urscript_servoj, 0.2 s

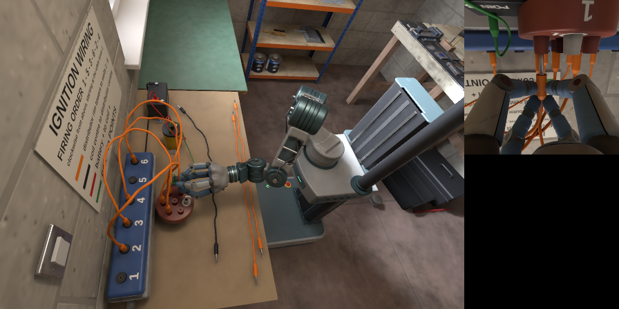R joints 60 -116 51 107 68 -32 15, 656 122 992, 99 6 -10, 3 71 71, 15, tips 0 -20 156, 20 0 157, 0 14 158, -14 0 158. Torso joints 580. Base. Camera 638 479 1715, -20 -53 -83, -98 15 14
servoj([1.0439, -2.0194, 0.8951, 1.8668, 1.1891, -0.5522, 0.2656])
rq_move(232)
set_thumb([0.000, -0.020, 0.156])
set_index([0.020, 0.000, 0.157])
set_middle([0.000, 0.014, 0.158])
set_ring([-0.014, 0.000, 0.158])
set_torso([0.580])
set_base([0.000, 0.000, 0.0000])

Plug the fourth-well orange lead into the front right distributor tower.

servoj([1.0448, -2.0209, 0.9265, 1.8542, 1.2001, -0.5595, 0.2856])
rq_move(255)
set_thumb([0.000, -0.006, 0.150])
set_index([-0.002, 0.000, 0.145])
set_middle([0.000, -0.010, 0.143])
set_ring([0.011, 0.000, 0.142])
set_base([0.000, 0.000, 0.0001])
